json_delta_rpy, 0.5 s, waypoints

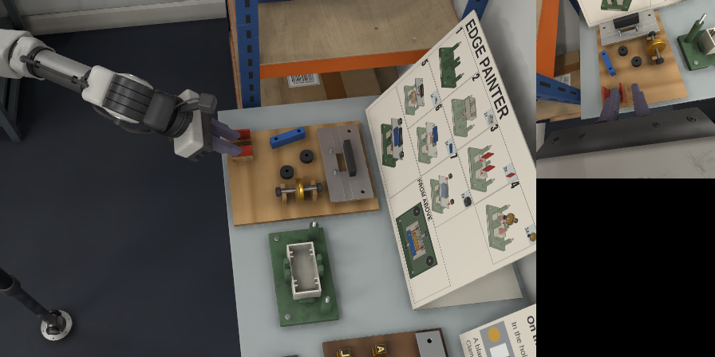R 718 141 85, 69 -3 -72, -4 -100 0, 22. Base. Camera 685 -466 1017, 8 49 -87, 99 -17 -1

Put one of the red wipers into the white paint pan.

{"arm": {"position": {"x": -3.8, "y": 12.0, "z": -6.8}, "rotation": {"roll": 0.1, "pitch": 0.2, "yaw": 0.1}}, "base": {"forward": 0.2, "left": 0.0, "turn_left": 0.0}}
